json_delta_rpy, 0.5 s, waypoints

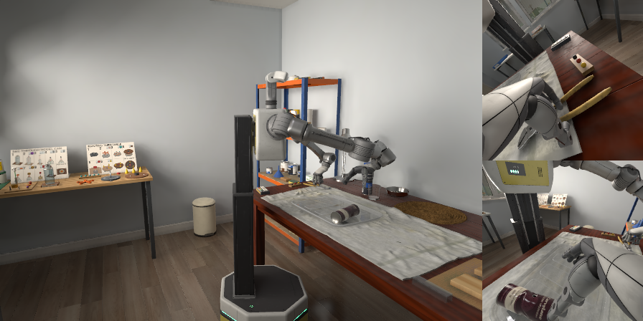R 518 -84 190, -48 -32 -82, -62 79 5, 104, tips 9 -10 133, 25 112 135, 6 113 135, -11 113 131. L 484 543 15, 0 0 -100, 85 53 0, 15, tips 16 -29 123, 17 -73 124, 7 -47 80, -11 -43 71. Base. Camera -145 -1745 660, 1 98 -19, 100 -2 -2

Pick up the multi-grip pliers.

{"right": {"position": {"x": 0.1, "y": -0.4, "z": 0.1}, "thumb": {"thumb_x": 0.0, "thumb_y": 0.1, "thumb_z": 0.0}, "index": {"index_x": 0.0, "index_y": -0.1, "index_z": 0.0}, "middle": {"middle_x": 0.0, "middle_y": -0.1, "middle_z": 0.0}, "ring": {"ring_x": -0.1, "ring_y": -0.1, "ring_z": 0.0}}, "left": {"position": {"x": 0.0, "y": 0.0, "z": -12.0}, "rotation": {"roll": 0.1, "pitch": -0.2, "yaw": 0.0}, "grip": 0.11, "thumb": {"thumb_x": 0.5, "thumb_y": -3.6, "thumb_z": 0.0}, "index": {"index_x": 0.5, "index_y": 3.6, "index_z": -0.2}, "middle": {"middle_x": 0.0, "middle_y": -0.1, "middle_z": 0.5}, "ring": {"ring_x": 0.0, "ring_y": 0.2, "ring_z": -0.4}}}
